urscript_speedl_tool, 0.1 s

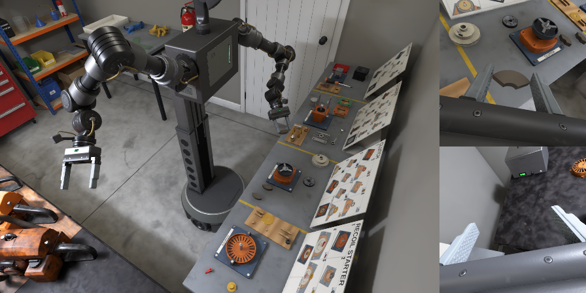R -481 633 487, -3 51 -86, -95 26 19, 110. L 296 967 1076, 22 57 -79, -97 1 -26, 55. Base. Camera 1100, -4 71 71, 100 6 0

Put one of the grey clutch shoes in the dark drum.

speedl(in_tool([0.000, 0.000, 0.000, 0.00, 0.00, 0.00]), a=5) # right
rq_move(0) # right
speedl(in_tool([0.131, 0.072, 0.182, -0.23, -0.02, 0.12]), a=5) # left
rq_move(150) # left
set_base([0.000, 0.000, 0.00])
